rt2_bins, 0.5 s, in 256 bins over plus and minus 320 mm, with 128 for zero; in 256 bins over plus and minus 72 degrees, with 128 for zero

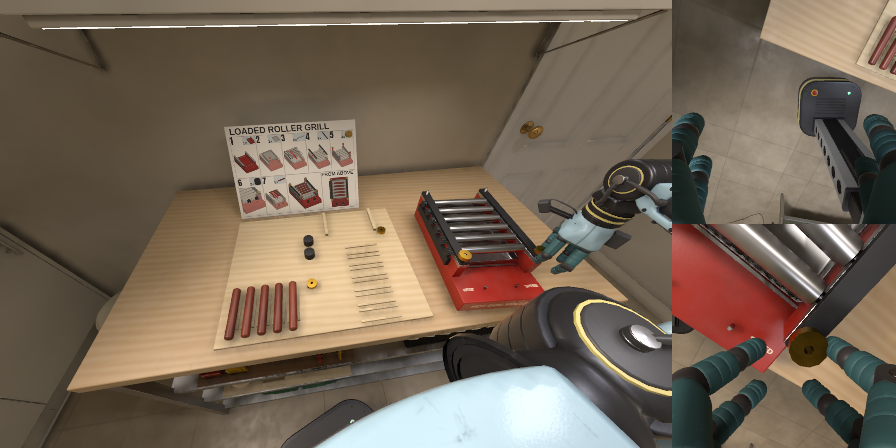R 156 -624 129, 1 0 -100, 25 -97 1, 40, tips 18 -20 131, 19 36 133, -19 22 131, -19 -22 131. L 352 338 387, 0 0 -100, 0 -100 0, 112, tips 19 66 131, 19 -66 131, -19 -66 131, -19 66 131. Base. Head -28 46. Camera 125 -40 560, 61 -33 -72, -48 -88 0

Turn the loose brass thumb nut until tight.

0 137 114 128 128 128 128 194 128 128 128 128 128 128 128 128 128 128 128 128 127 128 128 128 128 128 0 128 128 128 128 128 128 128 128 128 128 128 128 128 128 128 128 128
